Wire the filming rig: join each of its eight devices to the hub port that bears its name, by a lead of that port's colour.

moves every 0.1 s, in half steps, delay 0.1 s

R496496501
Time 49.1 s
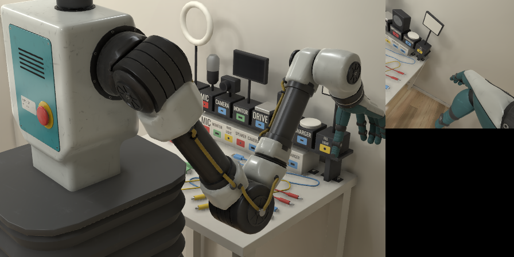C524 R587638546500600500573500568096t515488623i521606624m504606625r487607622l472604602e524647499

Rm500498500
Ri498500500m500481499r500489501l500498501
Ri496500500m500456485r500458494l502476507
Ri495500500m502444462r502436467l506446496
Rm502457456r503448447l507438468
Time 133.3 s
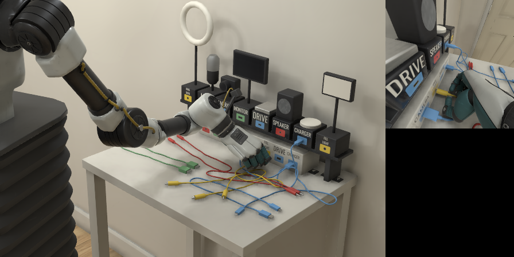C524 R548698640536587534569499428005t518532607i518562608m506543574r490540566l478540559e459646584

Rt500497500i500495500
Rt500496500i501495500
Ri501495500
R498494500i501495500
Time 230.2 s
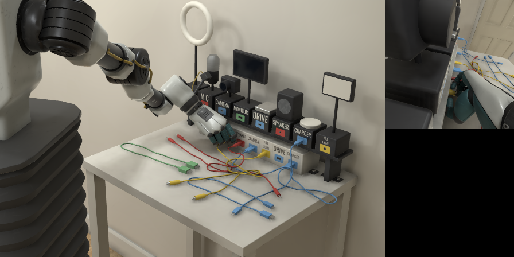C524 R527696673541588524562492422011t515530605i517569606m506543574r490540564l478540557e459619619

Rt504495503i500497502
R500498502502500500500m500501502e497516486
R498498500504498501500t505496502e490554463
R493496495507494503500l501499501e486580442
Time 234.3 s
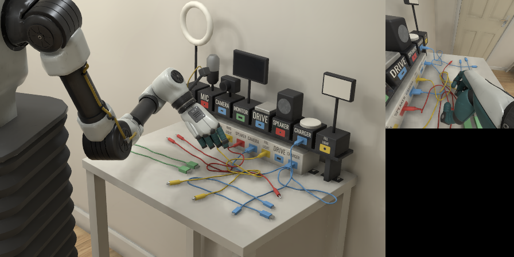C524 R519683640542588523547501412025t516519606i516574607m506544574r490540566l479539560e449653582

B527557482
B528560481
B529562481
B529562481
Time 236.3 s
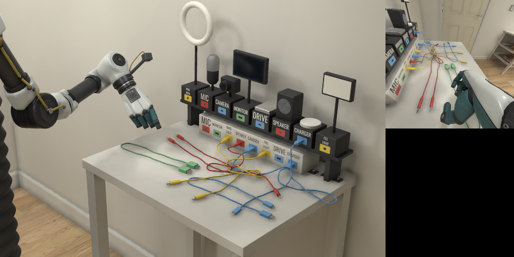C524 R475684670545588515531501405025t516519606i516574607m506544574r490540566l479539560e396653626

R527508435498520502500
R531510422499526504500
R534510415499528504500
R535512413499528504500
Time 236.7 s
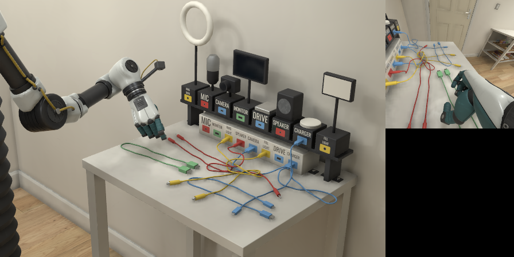C524 R482686655545589507515501401025t516519606i516574607m506544574r490540566l479539560e403652619

R534514417499526504500
R533516424499524504500
R529516431499520504500
R521514445498516502500
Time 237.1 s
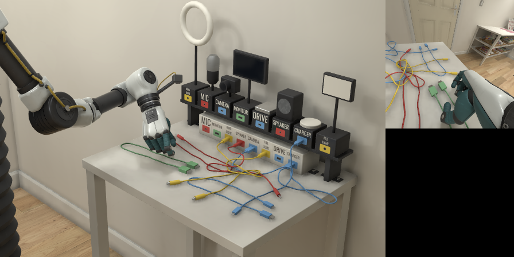C524 R489690638542591499496500400025t516519606i516574607m506544574r490540566l479539560e412648609

R514510458500512502500
R508504478
hold
hold
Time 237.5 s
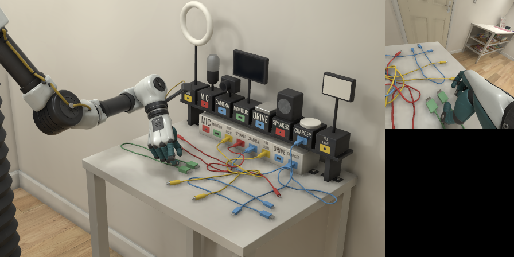C524 R492693630541591496489500401025t516519606i516574607m506544574r490540566l479539560e416645604

R498496500
R498498500498502500500t500504500i500496500
R500500500498506500500t500506499i501494498m500500499r500501499l500500499
R500502502500512500500t500503500i500497500m500499500r500501500l500501500
R504504499500520500500t500507498i501493498m500500499r500500499l500500499
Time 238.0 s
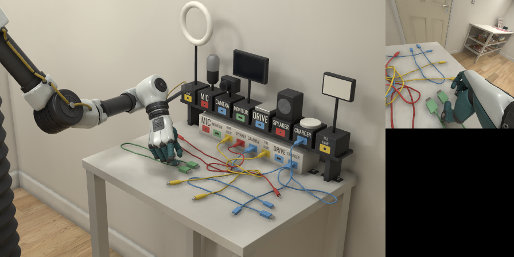C524 R493693630541591494486499401019t516523606i517570606m506544574r490540566l479539559e416645606

R504508499500526500500t501499500i500501501m500500501r500500501l500500501
R506510499500530500500t501505498i501493498m500500499r500500499l500500499
R506510499500530500500t500497501i499503501m500500501r500500501l500500501
R504508497500526500500
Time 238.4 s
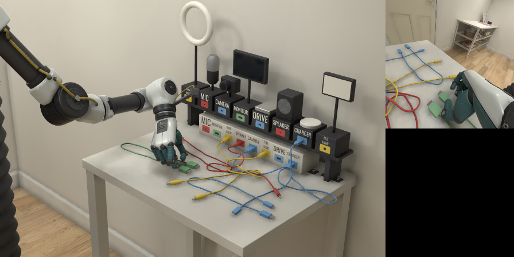C524 R494696629538591486467500406013t517527605i518566606m506543574r490540566l479539559e418643614

R502508498500520500500i499505502
R500512498
R498516498
R492514491
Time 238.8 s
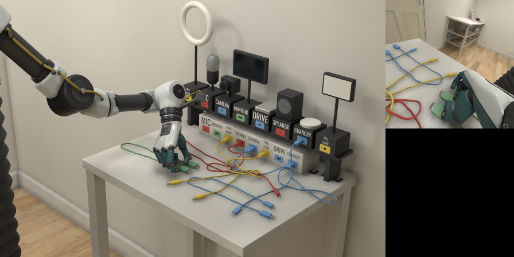C524 R495699629536591482456499410018t517524606i517571608m506543575r490540567l478539560e421640621

R485512485500500500500t500499501
R484514481
R486516480
R489516486t496499501
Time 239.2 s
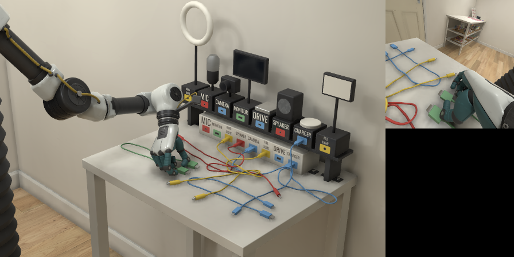C524 R493700627538591483456501410019t520523606i517571608m506543575r490540567l478539560e420642618

R492514491
Rt494500501
Rt494501500
Rt493502500
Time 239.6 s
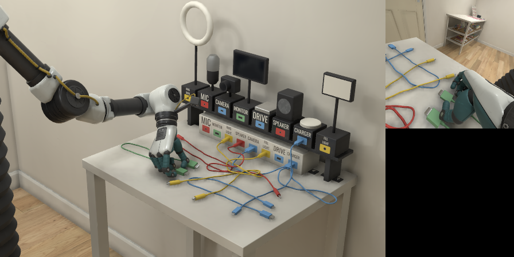C524 R492700626538591484457502410021t520521607i517571608m506543575r490540567l478539560e419642615

Rt493502499
R494512499t492498500i499504500
R496504501496500503500t492497500
R498498502498500500500t494496499
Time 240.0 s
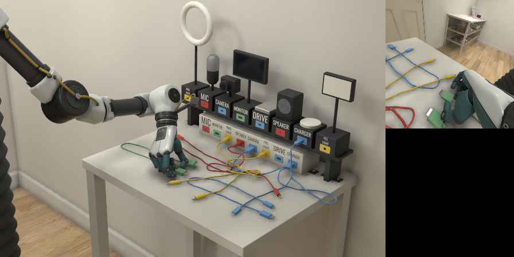C524 R492700626538591484456502410022t515521607i516573608m506543575r490540567l478539560e419642615

R500494502
R496490503t501498500
R495474503498498500500t504500500
R494458501498494500500t505500500
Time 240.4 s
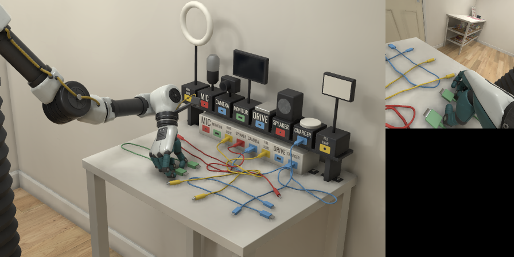C524 R492700626538591483456502410026t512518606i516575608m506543575r490540567l478539560e419643615

R492464502498486498500
R491478506498478498500
R491486508498478500500
R493490506498482500500
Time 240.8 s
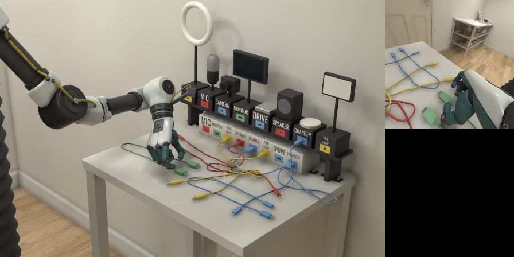C524 R491694627540591487467501405026t516518606i516575608m506543575r490540567l478539560e418644610

R495494503
hold
hold
R498496500
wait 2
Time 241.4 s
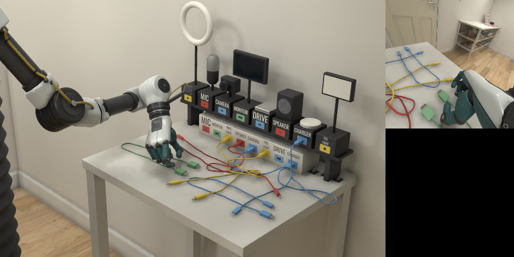C524 R491693628541591488473500404026t516518606i516575608m506543575r490540567l478539560e417645607

R504504497501502504500t500502500i501497499r500500499l500500499
R509510496502502510500t501510498i502489496m500500497r500500497l501500498
R513514495503504514500t500503500i500497499m500500499r500500499l501500500
R511516496505504515500t501511498i502489497m500500498r500500498l500500499
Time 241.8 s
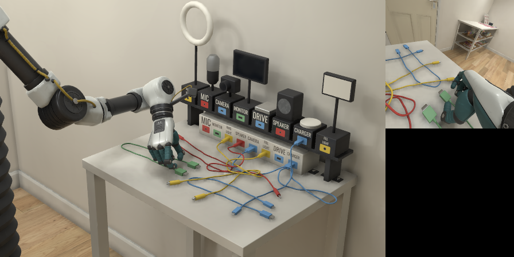C524 R492695627536593489472499404018t517523605i517568606m506544573r490540565l479539559e418644609

R505520497504504509500t500497501i499505502m500500502r500500501l500500501
R500520498503502504500t500497501i499504502r500500501
R496518499
R498516498
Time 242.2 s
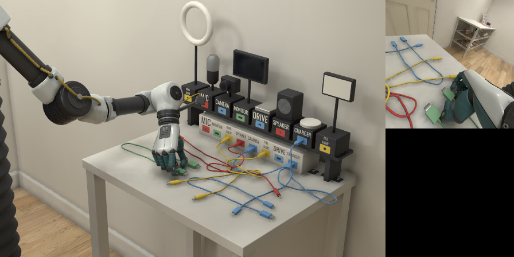C524 R493700627530595490469500405019t517523606i517571607m506543574r490540566l479539559e420642612

R498508500
R498504500
hold
hold
Rt501504501i501495501
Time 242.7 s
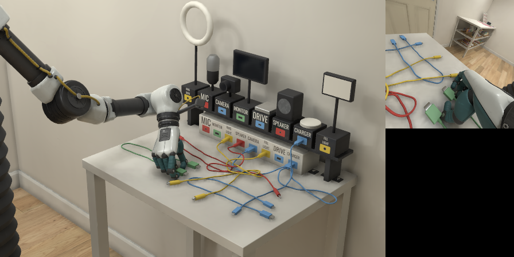C524 R493701627530595490470500405020t517522606i517571607m506544575r490540566l479539560e420642614

hold
hold
Rt500503500i500495500
Ri500495500
